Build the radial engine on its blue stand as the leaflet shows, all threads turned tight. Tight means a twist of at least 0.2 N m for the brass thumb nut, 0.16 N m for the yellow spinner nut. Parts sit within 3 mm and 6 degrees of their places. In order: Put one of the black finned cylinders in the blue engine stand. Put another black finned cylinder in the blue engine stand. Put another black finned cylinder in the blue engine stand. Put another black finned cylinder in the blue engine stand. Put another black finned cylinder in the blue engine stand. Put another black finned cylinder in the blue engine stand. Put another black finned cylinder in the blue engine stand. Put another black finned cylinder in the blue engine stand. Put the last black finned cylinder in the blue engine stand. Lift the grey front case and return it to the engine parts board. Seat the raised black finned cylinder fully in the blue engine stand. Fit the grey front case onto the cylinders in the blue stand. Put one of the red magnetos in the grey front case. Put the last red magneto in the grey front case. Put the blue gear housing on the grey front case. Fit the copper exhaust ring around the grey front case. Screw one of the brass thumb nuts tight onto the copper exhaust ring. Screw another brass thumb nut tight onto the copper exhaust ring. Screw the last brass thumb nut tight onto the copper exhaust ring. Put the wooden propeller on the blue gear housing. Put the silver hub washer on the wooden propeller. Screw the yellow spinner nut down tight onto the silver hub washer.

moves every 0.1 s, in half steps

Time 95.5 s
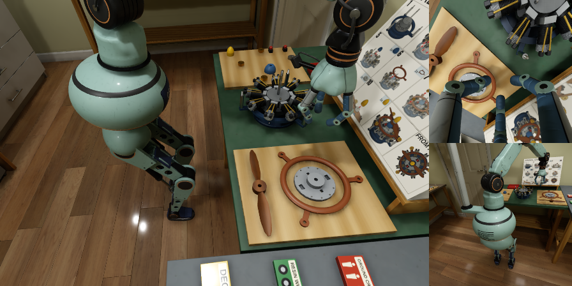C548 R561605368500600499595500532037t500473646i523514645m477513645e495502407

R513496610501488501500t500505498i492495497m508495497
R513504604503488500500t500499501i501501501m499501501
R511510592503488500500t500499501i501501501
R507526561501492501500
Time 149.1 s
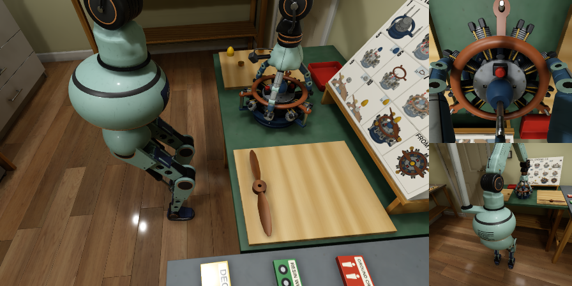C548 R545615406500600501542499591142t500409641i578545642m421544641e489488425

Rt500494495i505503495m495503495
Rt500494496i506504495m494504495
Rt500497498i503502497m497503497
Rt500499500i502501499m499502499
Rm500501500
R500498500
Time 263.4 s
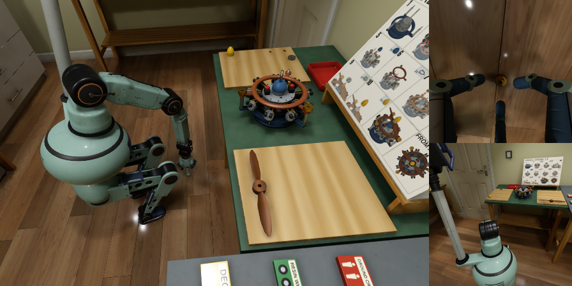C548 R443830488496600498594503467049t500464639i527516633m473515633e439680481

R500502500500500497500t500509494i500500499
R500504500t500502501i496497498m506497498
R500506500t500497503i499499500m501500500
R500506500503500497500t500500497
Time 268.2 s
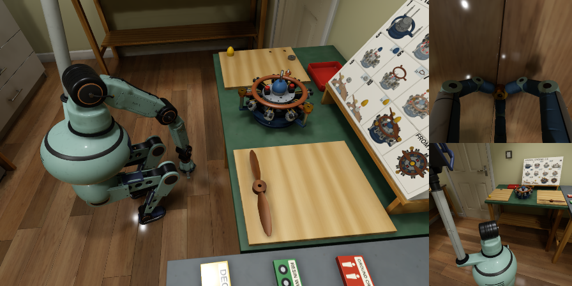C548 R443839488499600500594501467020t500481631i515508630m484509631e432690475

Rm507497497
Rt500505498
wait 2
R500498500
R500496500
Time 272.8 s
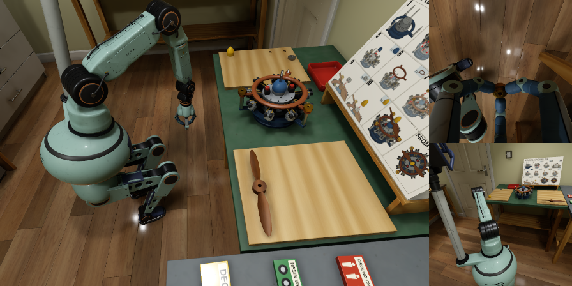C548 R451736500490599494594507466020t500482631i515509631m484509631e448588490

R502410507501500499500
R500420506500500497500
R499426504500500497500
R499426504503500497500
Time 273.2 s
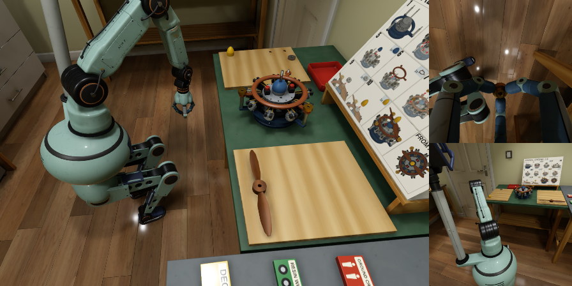C548 R452717502493600495594505466020t500482631i515509631m484509631e441571484

R500426503503500497500
R500428503503500497500
R499428504503500497500
R499426504
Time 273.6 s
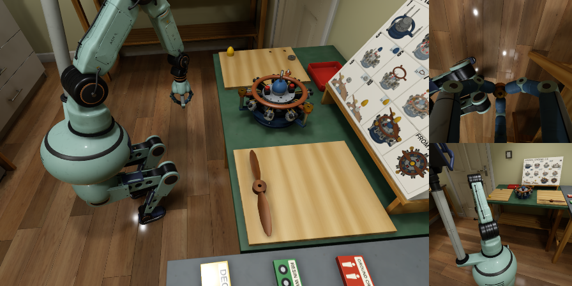C548 R452703502495600497594504466020t500482631i515509631m484509631e433558477

R499426504500500497500
R499426504501500496500
R500428503503500497500
R500430503503500497500
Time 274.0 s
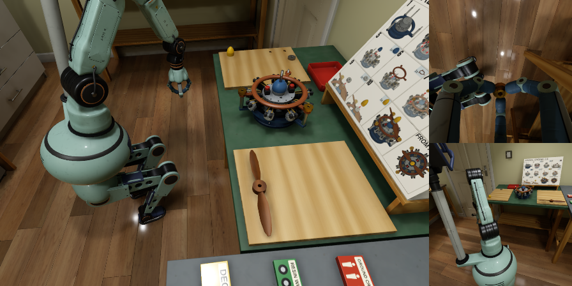C548 R451684503498600499594501466020t500482631i515509631m484509631e424547468

R500438503
R500452503501500499500
R500468503
R499480501
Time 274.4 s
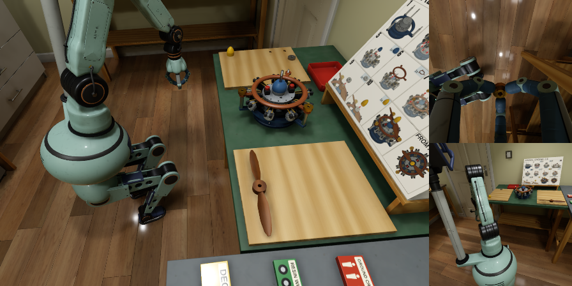C548 R451673504500600500594500466020t500482631i515509631m484509631e418541462

R501490501
hold
Ri491493493
hold
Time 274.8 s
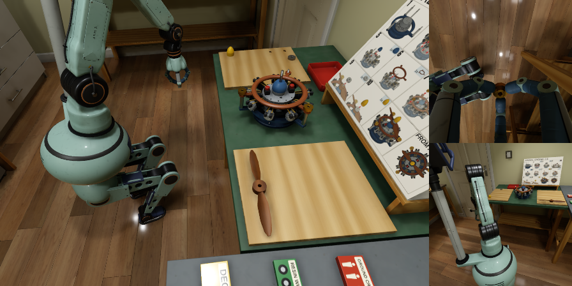C548 R452672504500600500594500466020t500482631i515509631m484509631e418541462

hold
R500496500
R500488500e497488497
R500478500e496478499
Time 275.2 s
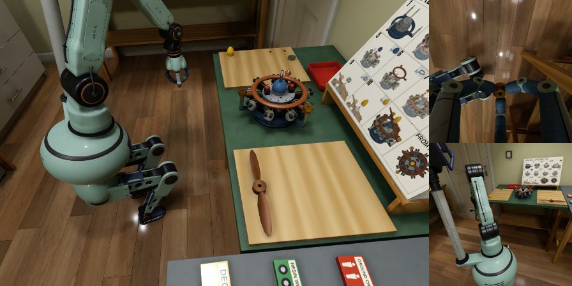C548 R452671504500600500594500466020t500482631i515509631m485509631e417540461

R500468500e494468497
R497460500e491464498
R497450500501500499500e487458493
R500448500e488456495
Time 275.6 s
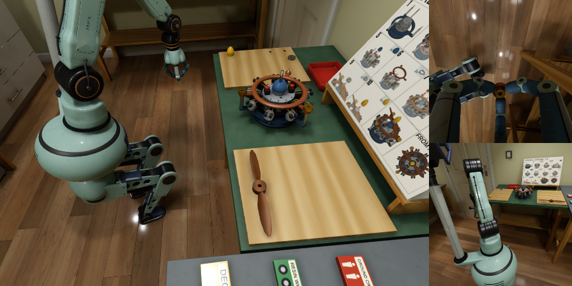C548 R451662504500600500594500466020t500482631i515509631m485509631e415532460

R501450499e493456499
R500454500e496458502
R500458500e496460502
R500462500e497460503
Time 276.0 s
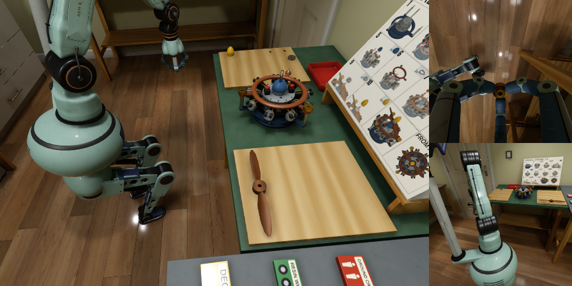C548 R451652504500600501594500466020t500482631i515509631m485509631e414523460

R500460500e499460504
R501458501e497458503
R501460501e499460504
R501460501e497460503
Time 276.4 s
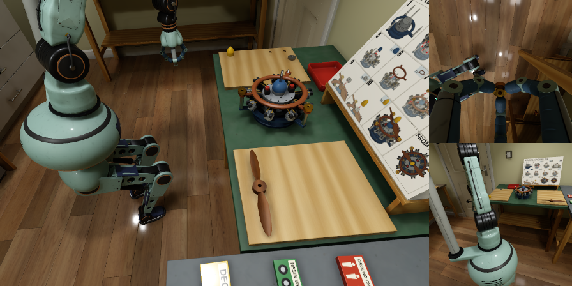C548 R451644504500600501594500466020t500482631i515508631m485509631e414514461

R500460500e497460503
R500460500t500506496i492495495m508496495e499460501
R500462500t500505497i494496496m506497496e500462503
R500460500e499462501
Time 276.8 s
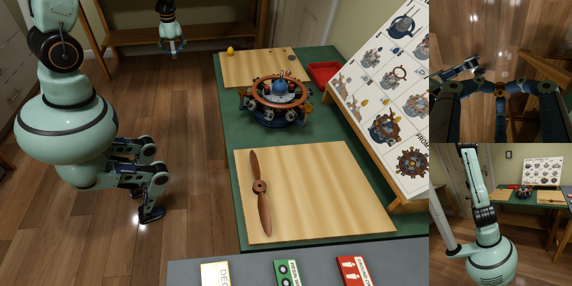C548 R452635504500600501594500466020t500482631i515508631m485509631e413505461

R500458500e497460500
R501458501e499460501
R501460501e500460503
R500458500e499460501
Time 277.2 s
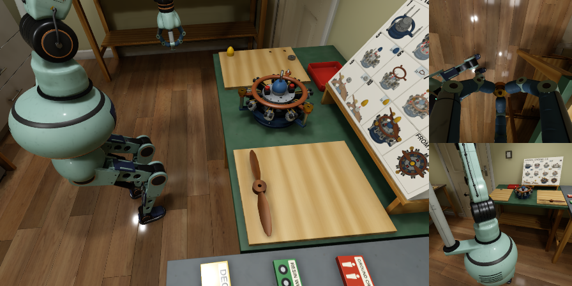C548 R452626504500600501594500466020t500482631i515508631m485509631e413496461

R500460500e500460503
R500456500e500458503
R503456500e500456503
R501458499e500456503
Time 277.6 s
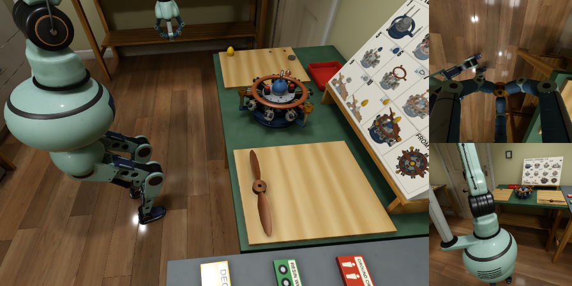C548 R452615504500600501594500466020t500482631i515508631m485509631e413487461

R500464500e505458507
R499472501e510460512
R500482500e509472511
R499494499
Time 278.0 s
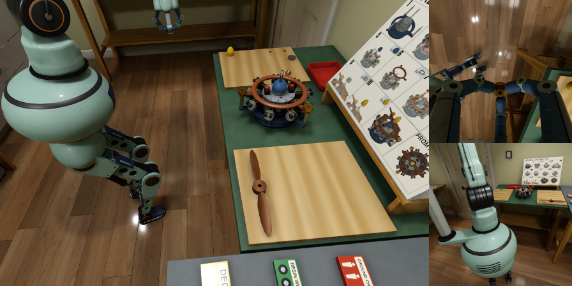C548 R452609504500600501594500466020t500482631i515508631m485509631e415478463

hold
hold
hold
hold
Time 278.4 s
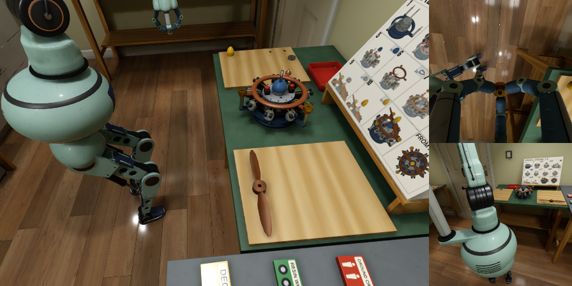C548 R451609504500600501594500466020t500482631i515508631m485509631e414478463

hold
B505499494
B516496482
R504500501499500501500 B529492466
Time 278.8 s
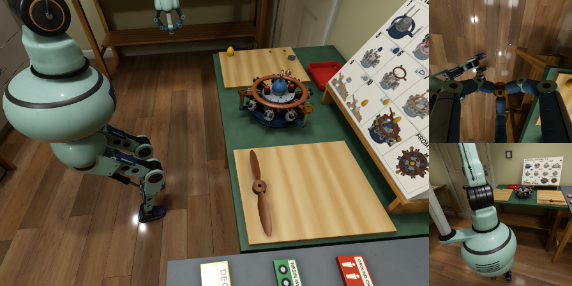C548 R453609503501600501594500465020t500482631i515508631m485509631e418478463

B542489451
B551486440
B556484434
B557483432
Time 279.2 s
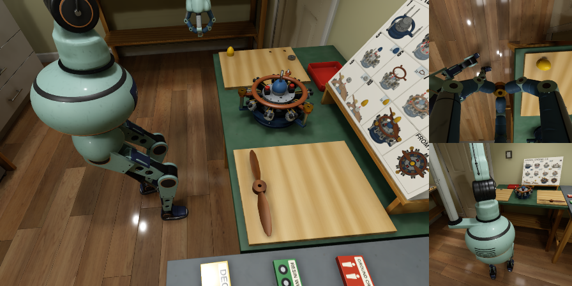C548 R488609494500600500586500449020t500482631i515508631m485509631e444479461

Rm505496496 B555484435
B550485441
B540488451
B528492465
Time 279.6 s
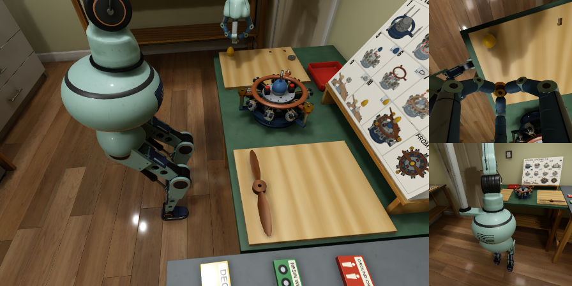C548 R520610478499600500575501434020t500482631i515508631m485509631e470479453

B514497482
hold
hold
hold
